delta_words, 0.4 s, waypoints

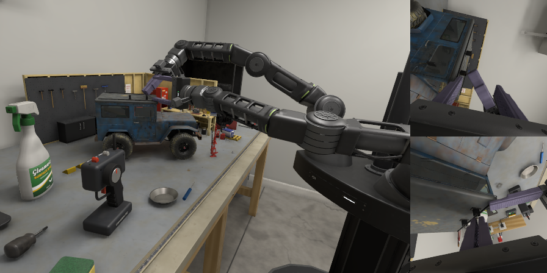R -219 132 928, -46 64 -62, 80 0 -59, 4. L -178 119 914, -83 0 56, 1 -100 1, 71. Camera 409, 2 31 95, 100 -8 0

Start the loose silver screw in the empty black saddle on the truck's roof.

R left 1 down 1 away 1 cw 11 open 1 L down 16 away 1 tipnear 1 tipright 2 open 4
